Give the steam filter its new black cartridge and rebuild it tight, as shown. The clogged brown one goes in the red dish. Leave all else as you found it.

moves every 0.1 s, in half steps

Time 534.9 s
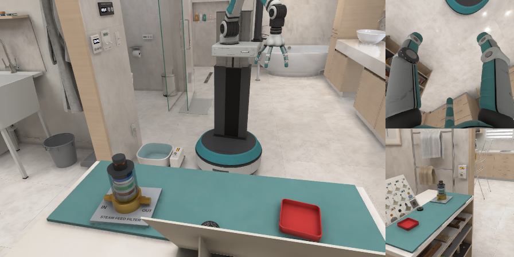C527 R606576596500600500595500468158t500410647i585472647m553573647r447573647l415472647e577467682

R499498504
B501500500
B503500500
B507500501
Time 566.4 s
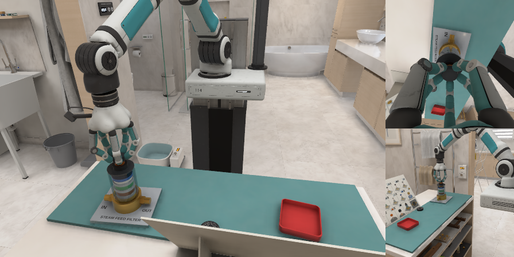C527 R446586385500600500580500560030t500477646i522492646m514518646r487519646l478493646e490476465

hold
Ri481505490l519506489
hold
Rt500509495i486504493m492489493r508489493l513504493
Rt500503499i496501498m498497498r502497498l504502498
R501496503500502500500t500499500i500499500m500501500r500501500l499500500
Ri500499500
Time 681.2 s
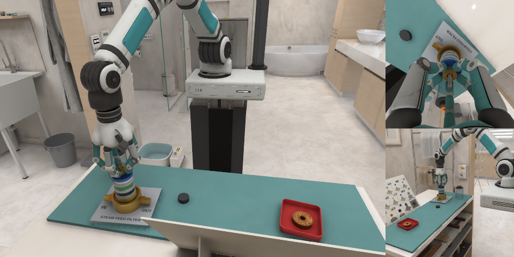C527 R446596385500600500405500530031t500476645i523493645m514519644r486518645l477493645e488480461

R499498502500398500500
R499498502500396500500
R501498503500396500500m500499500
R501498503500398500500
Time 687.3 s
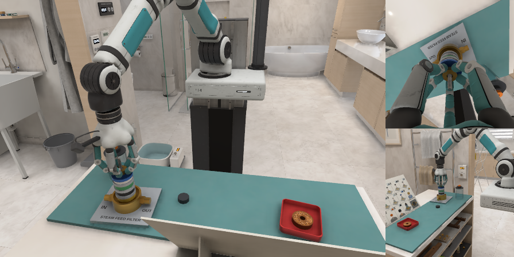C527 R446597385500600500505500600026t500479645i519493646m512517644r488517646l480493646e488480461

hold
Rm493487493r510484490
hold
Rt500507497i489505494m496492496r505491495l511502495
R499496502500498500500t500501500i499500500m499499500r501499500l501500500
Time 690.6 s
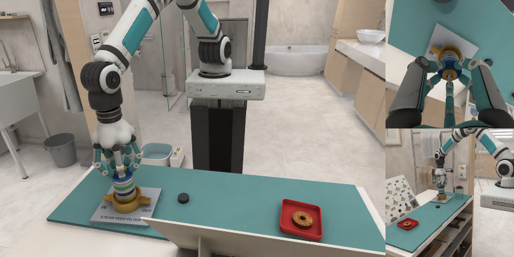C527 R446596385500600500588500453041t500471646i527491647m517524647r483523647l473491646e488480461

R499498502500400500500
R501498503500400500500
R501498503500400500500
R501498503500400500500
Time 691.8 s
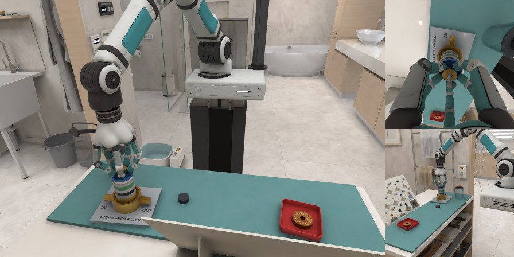C527 R446596385500600500580500560032t500477647i524493647m514520647r486519647l477492647e488480461

R499498502500502500500t500505500i495501500m496495500r503495500l505502500
Rt500499500i495501500l504502500
R499498502500502500500t500505498i494502497m496494496r505494496l506502497
R499500502500510500500t500510495i488504493m492489492r509488492l512504493
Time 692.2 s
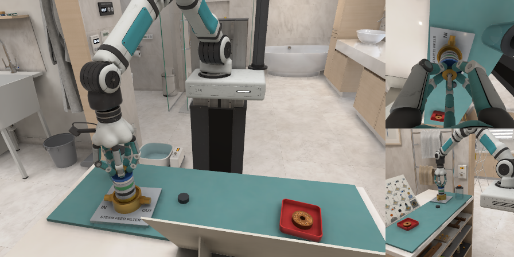C527 R446596385501600500581500558027t500478647i521493647m513517647r487517647l479493647e488480461

R499500502500546500500t500515492i482506488m488484487r513483487l519506488
R499498502500584500500t500512494i486505492m490488491r510486491l515504492
R499496502500600500500t500511495i487505493m490489492r509487492l513503493
R501496503500602500500t500512493i484505491m488486490r511485489l516504491
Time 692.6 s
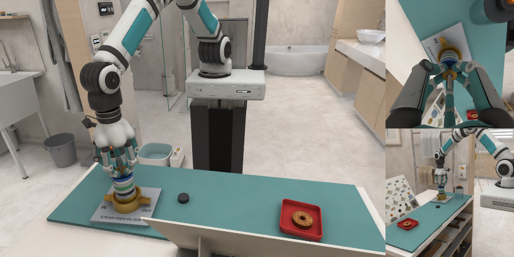C527 R446596385501600500600499499026t500479646i520494646m513517646r488517646l480494646e488480461

R501496503500604500500t500514493i482506490m487484489r512483488l518504490
R499496502500604500500
R499496502500604500500m487485489
R499496502500602500500
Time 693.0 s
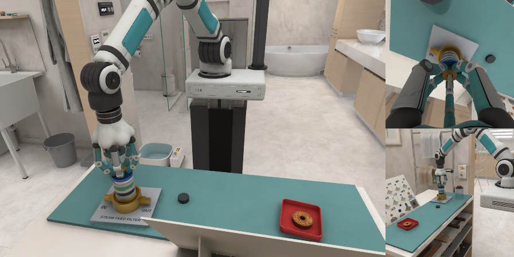C527 R446597385500600500569500428026t500479646i520494646m513516646r488517646l480494646e488480461

R501496503500602500500
R501496503500604500500
R499496502500604500500
R499496502500604500500
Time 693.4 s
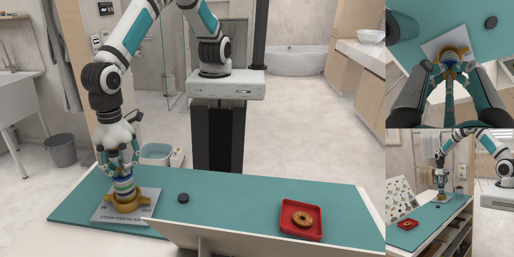C527 R446597385500600500497500400026t500479646i520494646m513516646r488516646l480494646e488480461

R501496503500602500500
R501496503500602500500
R501496503500604500500
R501496503500604500500
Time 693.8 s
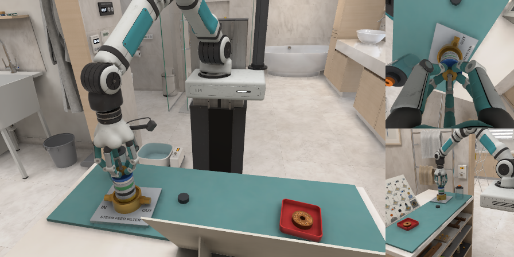C527 R446597385500600500427500432026t500479646i520494646m513517646r487516646l480494646e488480461

R499496502500602500500
R499496502498602499500
R501496503497604501500
R501496503500604500500
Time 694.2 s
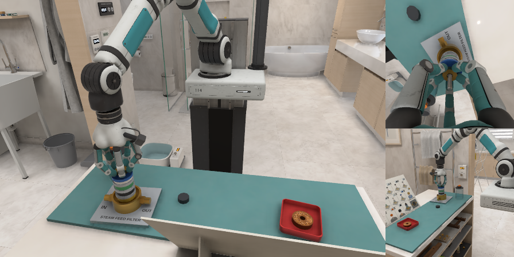C527 R446597385500600500400500505026t500479646i520494646m513517646r487516646l480494646e488480461

R499496502500604500500
R499496502500604500500
R501496503500602500500
R501496503500602500500
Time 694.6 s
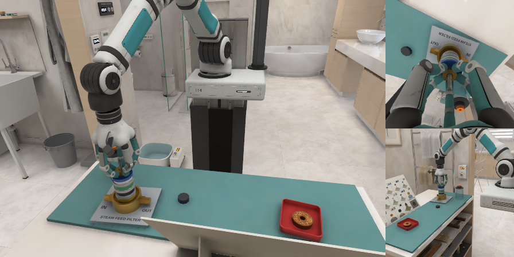C527 R446597385500600500433500575026t500479646i520494646m513517646r487516646l480494646e488480461

R499496502500604500500
R499496502499604502500
R499496502499602502500
R499496502500572500500
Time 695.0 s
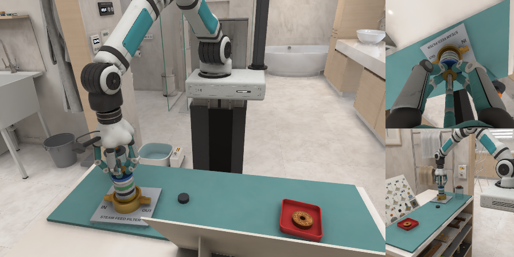C527 R446597385500600500503500600026t500479646i520494646m512517646r487516646l480494646e488480461

hold
R499496502500506500500
hold
hold
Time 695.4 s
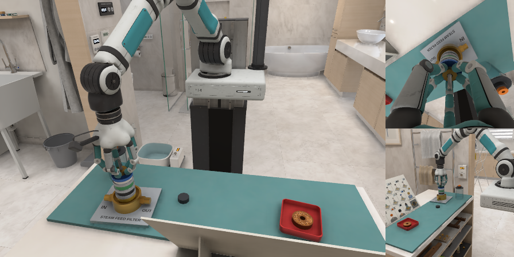C527 R446597385500600500510500599026t500479646i520494646m512517646r487516646l480494646e488480461

R499496502500498500500t500513493i484504491m488487491r512485490l516504491
Rt500506497i492502496m495494496r506493496l508502496
R499496502500498500500t500499500i500500501m501500500r501500500l500501500
Ri501500500r500501500l499500500
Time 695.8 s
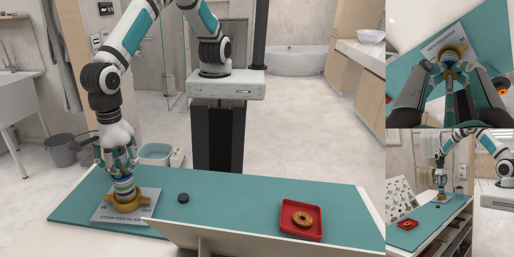C527 R446597385500600500509500600029t500477646i521494647m513518647r486518647l479493646e488480461

R501498503500498500500t500499500m501500500
R501498503500490500500i501500499m500500499r500500499l500500499
R499498502500454500500t500498499i501499499m501501499r499501499l499499499
R499498502500418500500t500495500i505498500m503505500r496505500l495498500
